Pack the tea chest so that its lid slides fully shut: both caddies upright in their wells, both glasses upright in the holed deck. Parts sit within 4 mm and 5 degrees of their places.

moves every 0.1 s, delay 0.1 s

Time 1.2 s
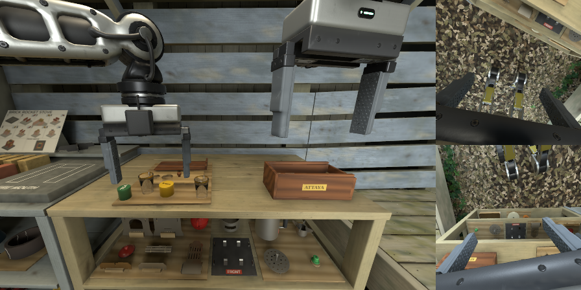C514 R530509294500600500402500480110e588484264 L467532310500600500598500520110e415491261 E489514

hold
R500498500 L500498500
R500494500e500494500 L500494500e500494500
R500489500e500488500 L500489500e500488500
R500484500e501483500 L500484500e499483500
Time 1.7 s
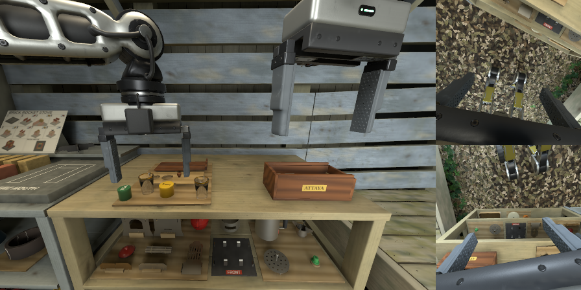C514 R530509294500600500402500480110e588485264 L467532310500600500598500520110e415492261 E489514

R500479500e500480500 L500480500e500480500
R500475500e498478500 L500475500e501478500
R500474500e498478500 L500474500e502478500
R500477500e499479500 L500477500e501479500
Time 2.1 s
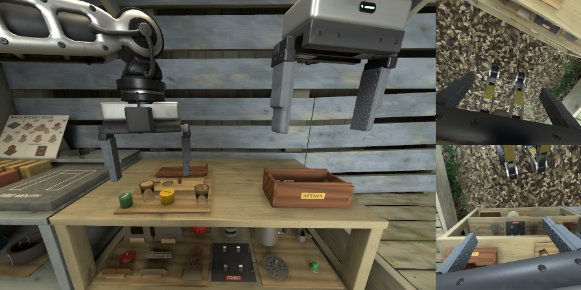C514 R530507294500600500402500480110e588485264 L467531310500600500598500520110e415492261 E489514

R500480500e500480500 L500479500e500480500
R500481500e501480500 L500481500e500480500
R500480500e500480500 L500481500e500479500
R500479500e500480500 L500479500e500480500
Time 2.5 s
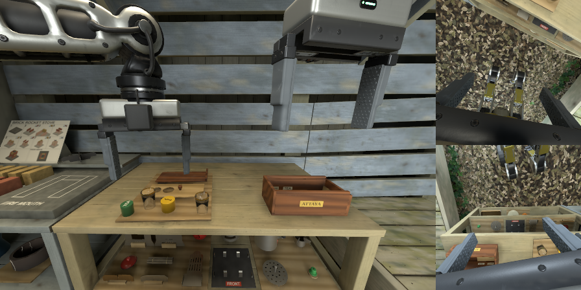C514 R530507294500600500402500480110e587485264 L467531310500600500598500520110e416492261 E489514

R500480500e500480500 L500480500e500480500
R500480500e500480500 L500480500e500480500
R500481500e501480500 L500481500e500480500
R500481500e501480500 L500480500e500480500
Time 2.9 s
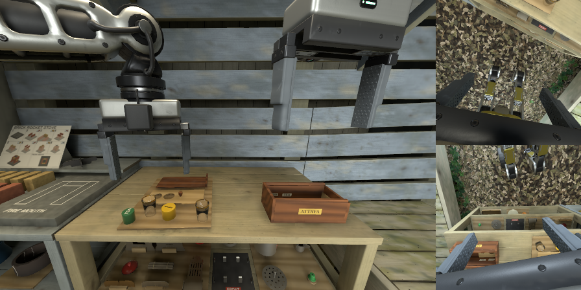C514 R530507294500600500402500480110e587485264 L467530310500600500598500520110e416492261 E489514

R500481500e500480500 L500481500e500480500
R500480500e500480500 L500481500e500480500
R500480500e500480500 L500480500e500480500
R500480500e500480500 L500480500e500480500
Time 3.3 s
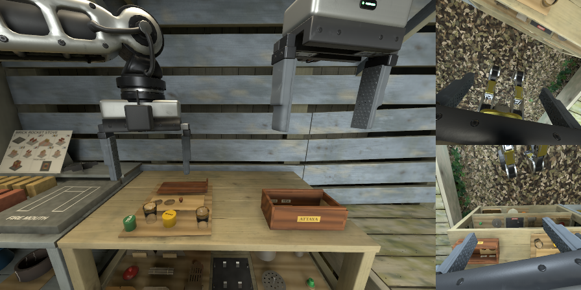C514 R530507294500600500402500480110e587485264 L467531310500600500598500520110e416492261 E489514

R500481500e500480500 L500480500e500480500
R500481500e500480500 L500481500e500480500
R500483500e501481500 L500483500e499481500
R500487500e503482500 L500487500e498482501
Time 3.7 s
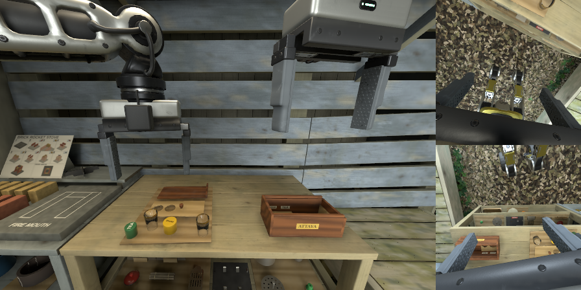C514 R530507294500600500402500480110e587485264 L467531310500600500598500520110e416492261 E489514

R500492500e502489500 L500493500e498489501
hold
hold
hold
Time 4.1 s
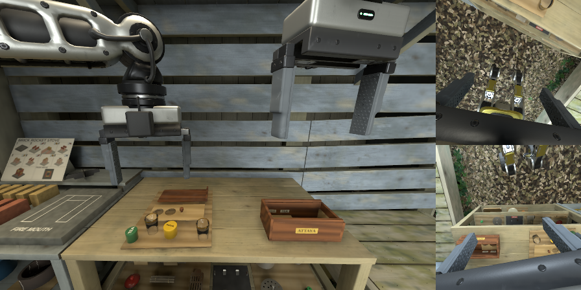C514 R530509294500600500402500480110e588484264 L467533310500600500598500520110e415491261 E489514

hold
R500500500 L500499500
B503500503
B514500514
B530501530
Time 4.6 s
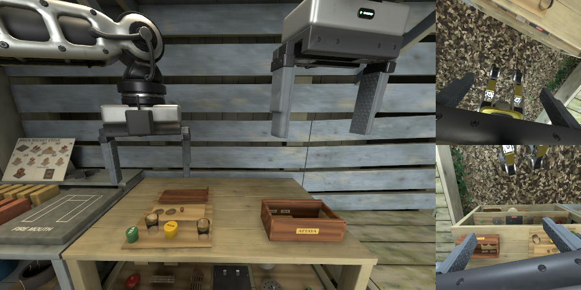C514 R530509294499600500402500480110e588484263 L467532310500600500598500520110e415491262 E489514

L498501503 B544502543
B551502549
B550502549
R500499499 B542502542
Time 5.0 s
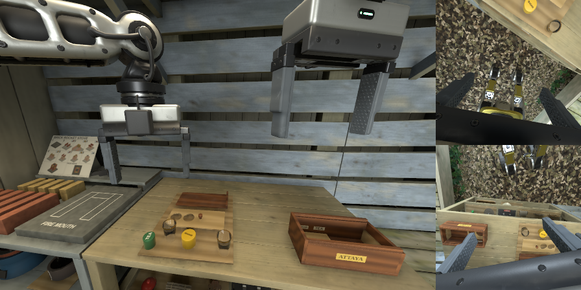C514 R530509294500600500402500480110e588484263 L467532310500600500598500520110e415491261 E489514

B528501528
B513500512
R502499496 B509500500
L502499498 B520500493
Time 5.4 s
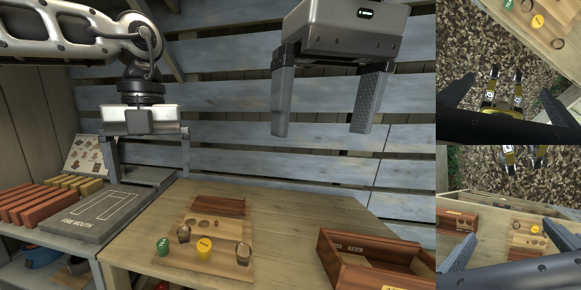C514 R530509294500600500402500480110e588484263 L467532310500600500598500520110e415491261 E489514

L500501502 B536500491
B549499489
B556499488
B558499488
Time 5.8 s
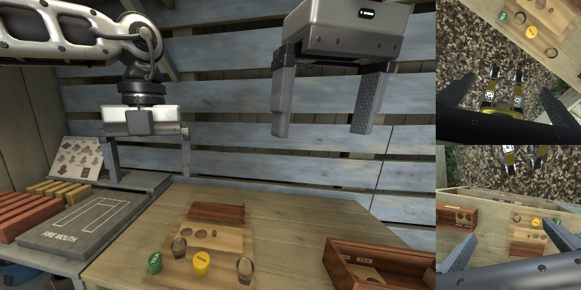C514 R530509294500600500402500480110e589484261 L467532310500600500598500520110e416491258 E489514

B554500489
B545500490
B532500492
B516500496
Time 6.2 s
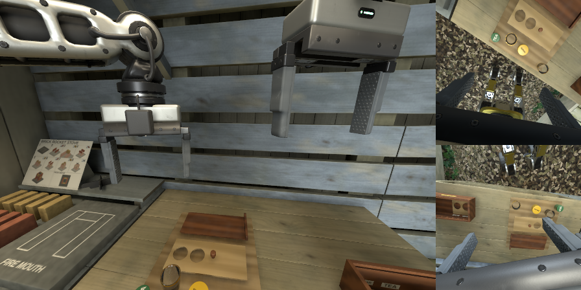C514 R530509294500600500402500480110e588484261 L467532310500600500598500520110e415491258 E489514

hold
hold
hold
hold
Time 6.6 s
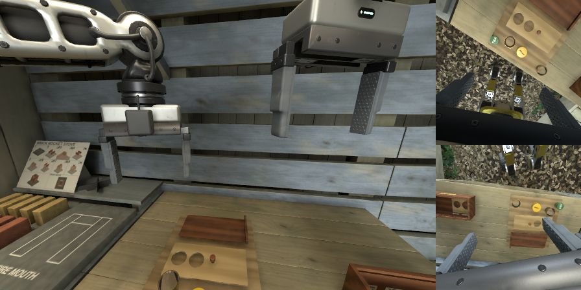C514 R530509294500600500402500480110e588484264 L467532310500600500598500520110e415491262 E489514

hold
hold
hold
E494510
E480536
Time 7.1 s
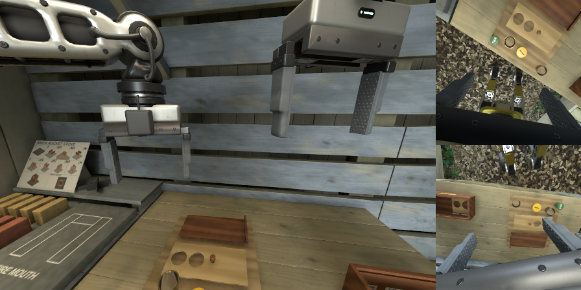C514 R530509294500600500402500480110e588484264 L467532310500600500598500520110e415491261 E489514

E462568
E448593
E444599
E453584
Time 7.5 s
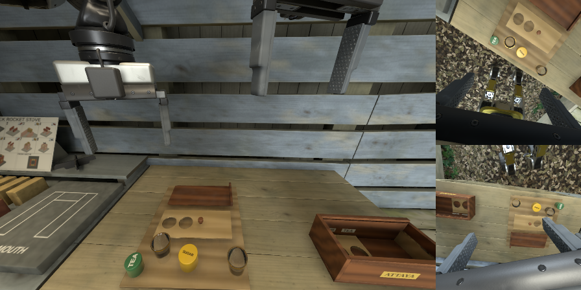C527 R521503298500600500405500468110e582478275 L456526306500600500595500532110e411485251 E481527

E470553
hold
hold
hold
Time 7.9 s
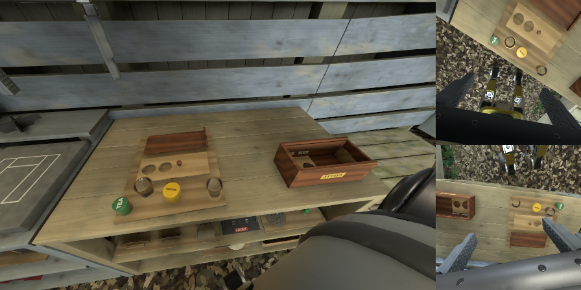C544 R508496303500600500411500453110e573471291 L444519301500600500588500547110e408478239 E472543

hold
hold
hold
L488494490
L474488479
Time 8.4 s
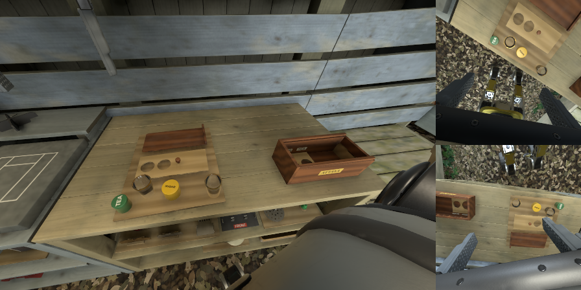C544 R508496303500600500412500453110e573471291 L443519300500600500588500547110e408478239 E472544

L465484472
L463482470e480501468
L462481469e482501467
L462482469e483504468
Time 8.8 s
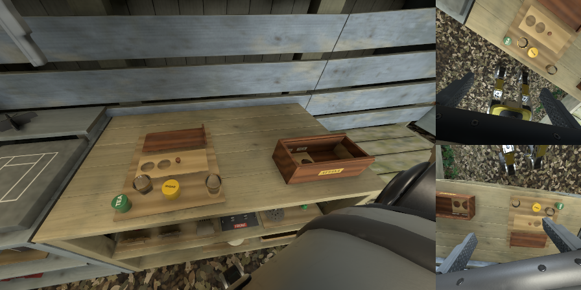C544 R508496303500600500412500453110e573471291 L428512288500600501588500547110e399478228 E472544

L461482469e484506471
L462482470e486507473
L466483472e491503475
L471486476e500497474
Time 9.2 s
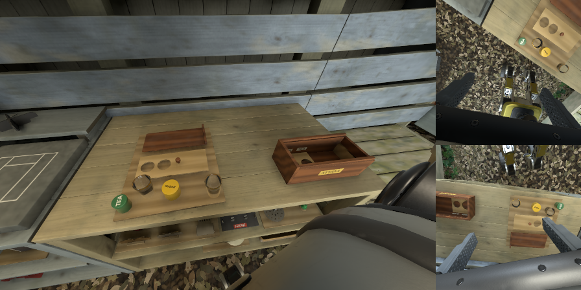C544 R508496303500600500412500453110e573471291 L410503273500600500588500547110e391481212 E472544

L477489482e505492477
L483492487e506492483
L491495493e504495491
hold
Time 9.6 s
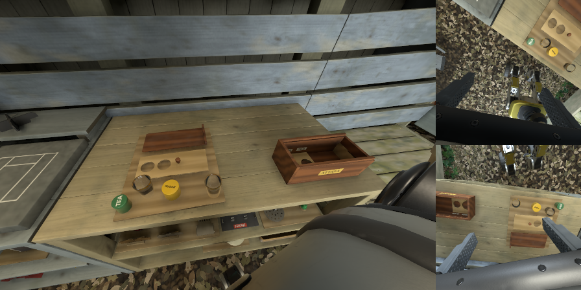C544 R508496303500600500412500453110e573471291 L402500267500600500588500547110e393479205 E472544

L500500500
hold
hold
R498501501500501500500
R495502504501504499500
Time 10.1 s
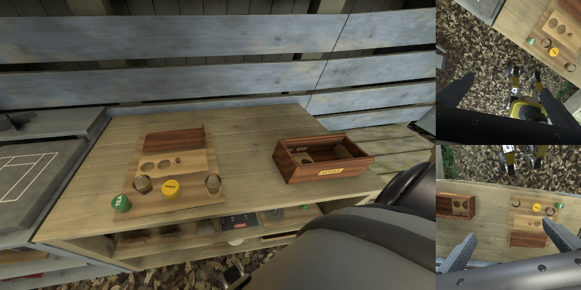C544 R508496303500600500412500453110e573471291 L402499267500600500588500547110e393478204 E472544

R490504508501508499500e489499505
R483506511502511499500e484500510
R477509515503515498500e478499512
R472513517503519498500e473499514
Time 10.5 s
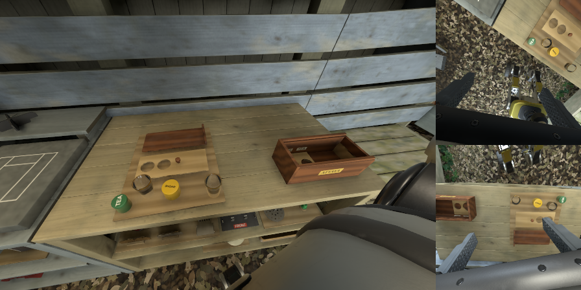C544 R502498307502600502406502465110e566470295 L402499267500600500588500547110e393478204 E472544

R467517519504521498500e468502516
R462521521505523498500e463505518
R457526521505525499500e459509519
R453532519506527500500e456513520
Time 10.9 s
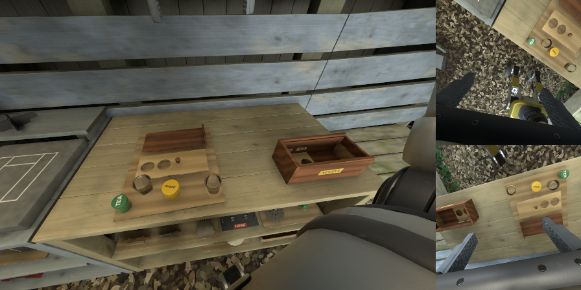C544 R490504314506600506400507493110e554471300 L402499267500600500588500547110e393478204 E472544

R450537516506528501500e454519520
R448542512505528503500e452524519
R446547508504528504500e452529517
R446550503504528504500e452533514
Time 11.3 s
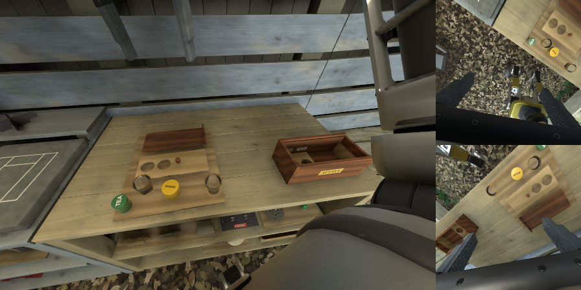C544 R469520321509599510406505535110e534479309 L402499267500600500588500547110e393478204 E472544

R448553497503527505500e454537511
R450554491501527506500e458539507
R454553486500526506500e461540503
R458551481499525505500e464540499 L500500500
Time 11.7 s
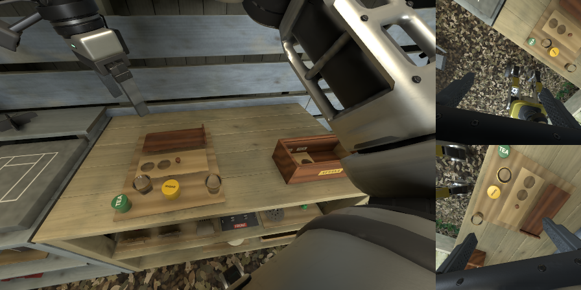C544 R444545320507599510432498573110e510499313 L402499267500600500588500547110e393478204 E472544

R462549478498524505500e468539496
R466544476498522505500e473537494
R472539476498519505500e479533494
R477533477497517504500e481527492
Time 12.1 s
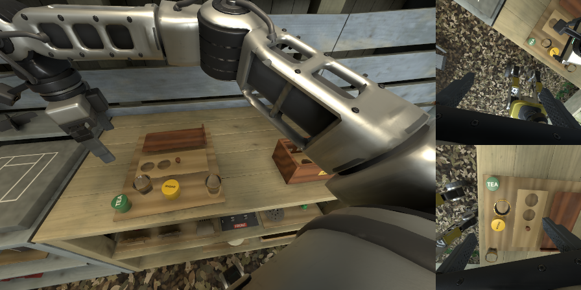C544 R430563311504600506458497591110e499511311 L402499267500600500588500547110e393478204 E472544

R482527479497514503500e484523492
R486520483498511502500e489518493
R491514488498508501500e494512495
R495508493499505501500e498508498
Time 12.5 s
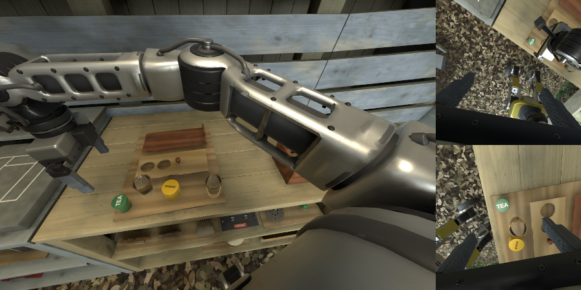C544 R421575302501600501479499598110e493522308 L402499267500600500588500547110e393478204 E472544

hold
hold
hold
R500513500499499500460
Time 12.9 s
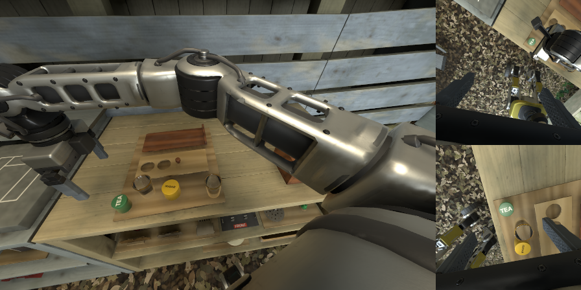C544 R420578301500600500483500599110e492524307 L402499267500600500588500547110e393478204 E472544

R500527500
R500535501
R500536500
R500534499
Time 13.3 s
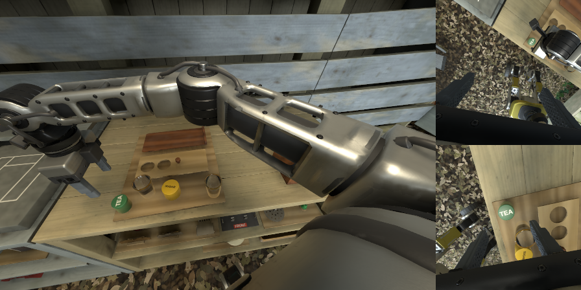C544 R420587301500600499482501598070e492529308 L402500267500600500588500547110e393478204 E472544

R500529500
R500522500
R500516500
R500509500
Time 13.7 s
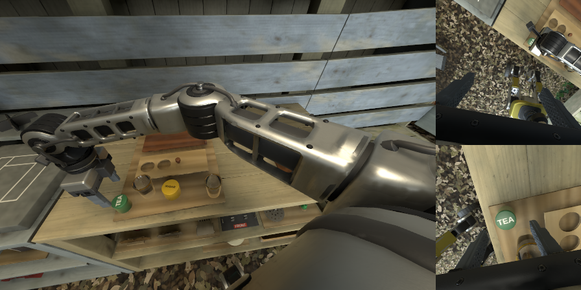C544 R420600301500600499482501598070e491536307 L402499267500600500588500547110e393478204 E472544

hold
hold
hold
hold
R500509498
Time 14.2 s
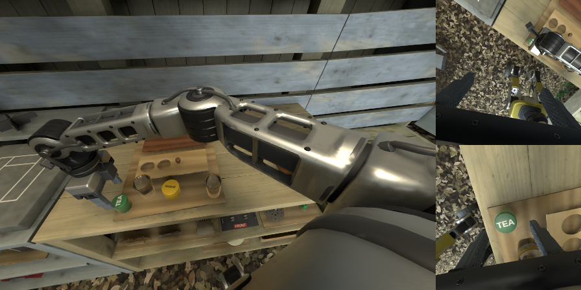C544 R420602301500600499482500598070e491537307 L402499267500600500588500547110e393478204 E472544

R500519496
R500524496
R500522498501500500500
R500519499
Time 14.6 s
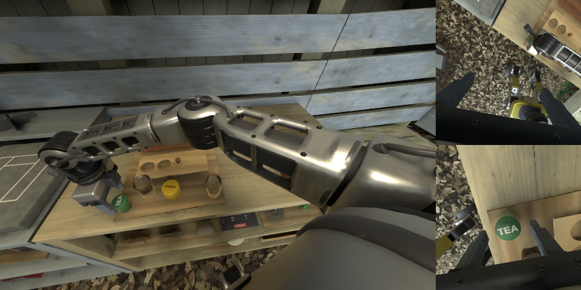C544 R420610299500600500482500598070e491540306 L402499267500600500588500547110e393478204 E472544

R500514500
R500508501
hold
hold
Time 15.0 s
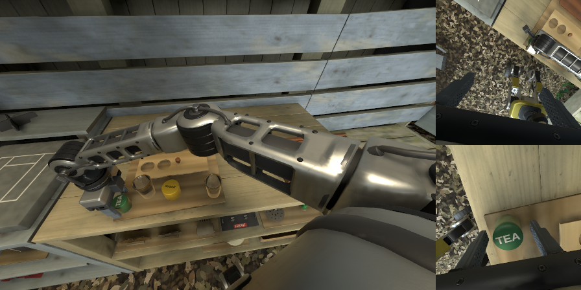C544 R420615299500600500482500598070e490544304 L402499267500600500588500547110e393478204 E472544

R500500499500500500483
hold
hold
hold
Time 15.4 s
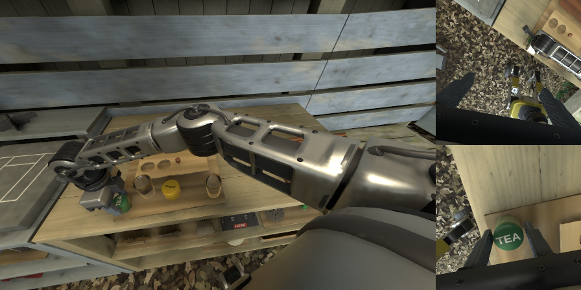C544 R420615299500600500482500598053e490544304 L402499267500600500588500547110e393478204 E472544

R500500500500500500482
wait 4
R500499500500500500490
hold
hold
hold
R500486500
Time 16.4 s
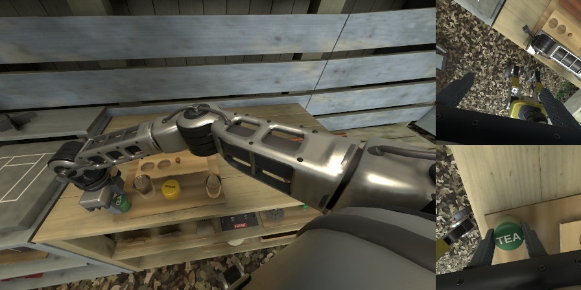C544 R420615299500600500482500598043e490544304 L402499267500600500588500547110e393478204 E472544

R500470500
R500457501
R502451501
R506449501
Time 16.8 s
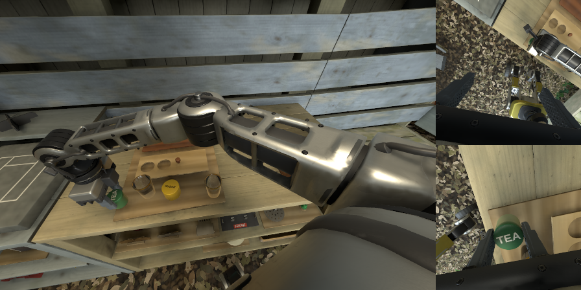C544 R420604299500600500482500598044e491537306 L402499267500600500588500547110e393478204 E472544

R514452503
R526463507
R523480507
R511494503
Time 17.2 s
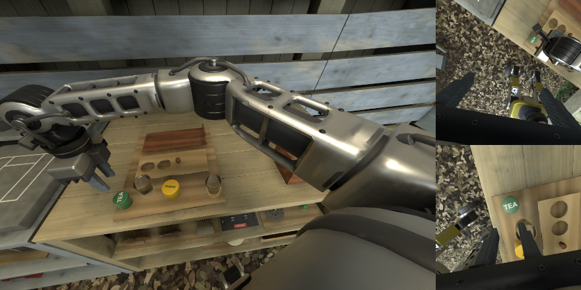C544 R426584301500600501482499598033e497526313 L402500267500600500588500547110e393478204 E472544

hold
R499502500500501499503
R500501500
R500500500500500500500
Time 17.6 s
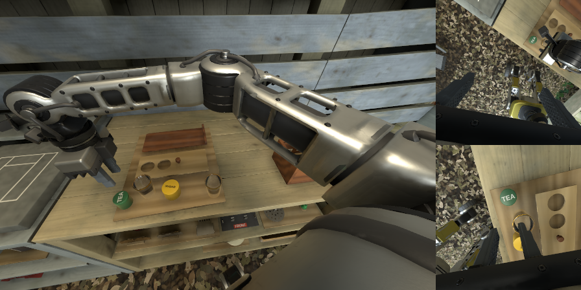C544 R429582302500600500483500598034e500526315 L402500267500600500588500547110e393478204 E472544

R500500500
hold
R497501500500500500534
R488506500
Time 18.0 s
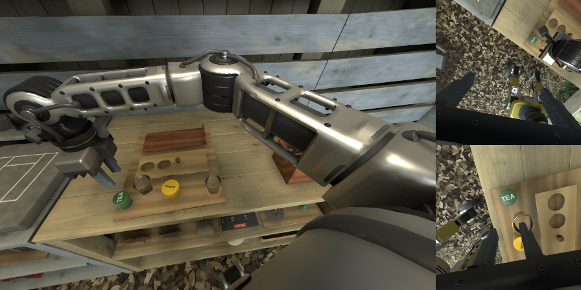C544 R428582302500600500483500599065e499526314 L402499267500600500588500547110e393478204 E472544

R479514501
R479525501
R485532501
R492532501
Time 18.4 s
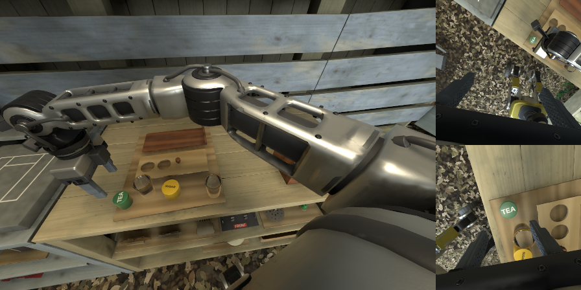C544 R421590302501600500483500598070e493529309 L402500267500600500588500547110e393478204 E472544

R496527500
R498522500
R499516500
R500508500
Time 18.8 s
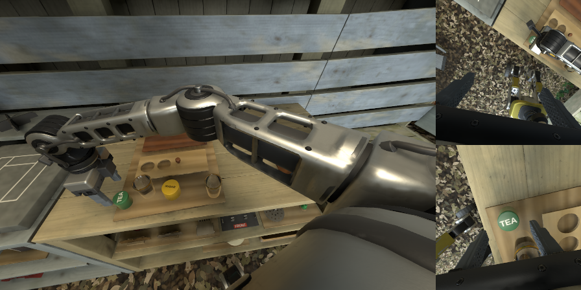C544 R419602302500600500483500598070e490537306 L402499267500600500588500547110e393478204 E472544

hold
hold
R501509500499500500500
R501518500
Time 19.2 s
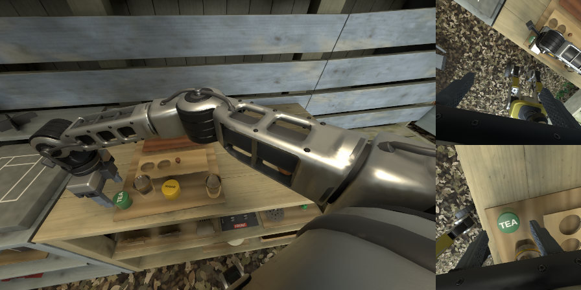C544 R419603302500600500483500598070e490537306 L402499267500600500588500547110e393478204 E472544

R500523500
R500522500
R500519500
R500513501
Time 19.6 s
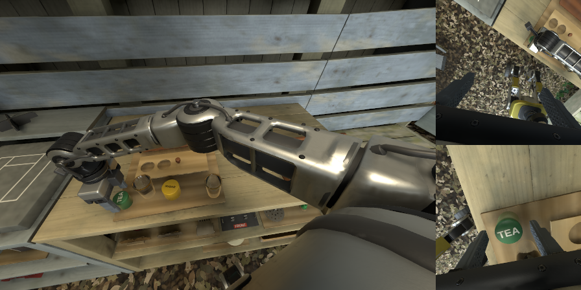C544 R420612302500600500483501598070e490542305 L402499267500600500588500547110e393478204 E472544

R500507500
hold
hold
R500500500500500500483
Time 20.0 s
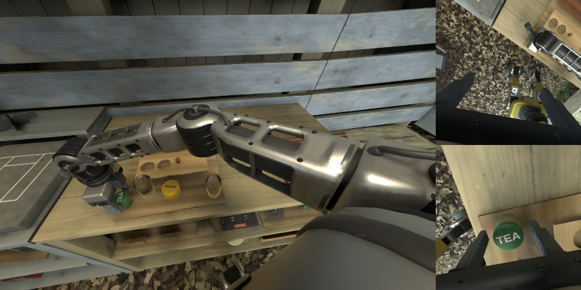C544 R420615302500600500483501598070e490544304 L402499267500600500588500547110e393478204 E472544

hold
hold
hold
R500500500500500500482
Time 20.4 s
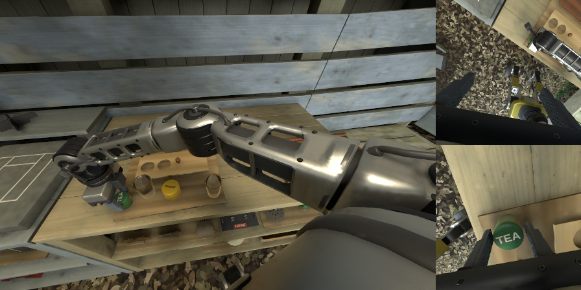C544 R420615302500600500483501598053e490544304 L402499267500600500588500547110e393478204 E472544

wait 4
R500500500500500500490
hold
hold
R500485500
R500469500
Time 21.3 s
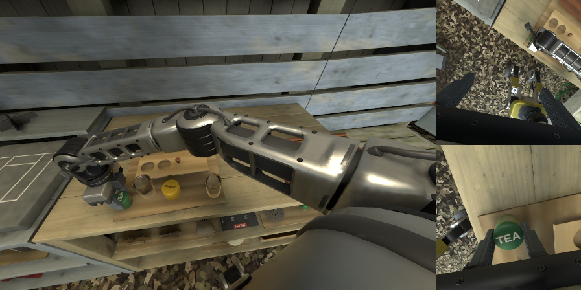C544 R420615302500600499483501598043e490544304 L402499267500600500588500547110e393478204 E472544

R500457500
R501451500
R506449502
R513452504
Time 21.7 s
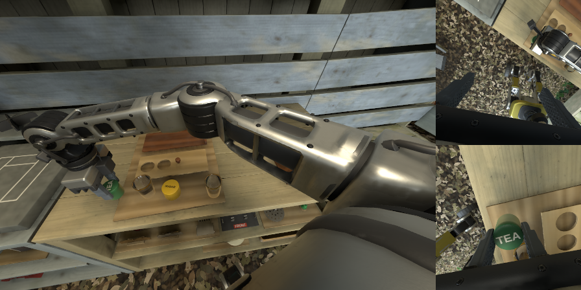C544 R420595302500600500483500598043e491535307 L402500267500600500588500547110e393478204 E472544

R527461507
R539472510
R547485512
R550494513
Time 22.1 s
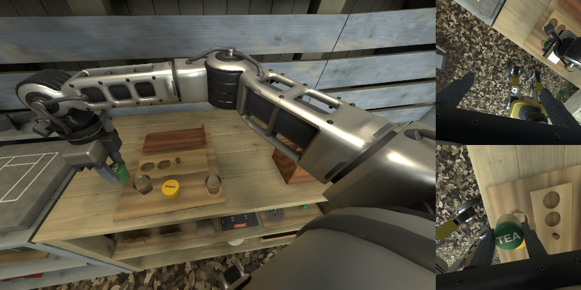C544 R433580306500600500483500598043e502525316 L402500267500600500588500547110e393478204 E472544

R551498513
R552500513
R552501513
R552501513
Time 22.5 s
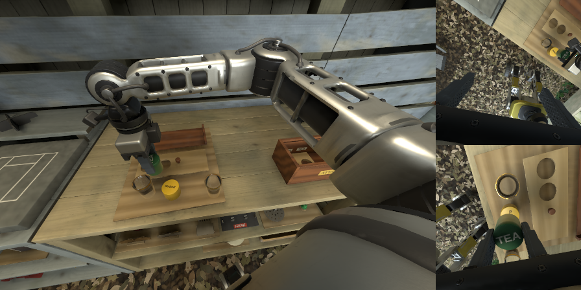C544 R455579311500600500483500598043e523524326 L402500267500600500588500547110e393478204 E472544

R551501513
R551501513500501500500
R552501513
R552501513
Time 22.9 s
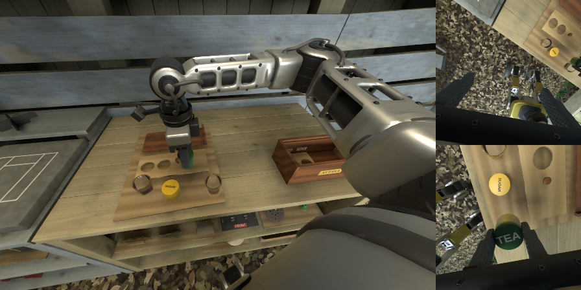C544 R480579317499600500484500599043e552524329 L402500267500600500588500547110e393478204 E472544

R551501513
R551500513
R551500513
R551500513
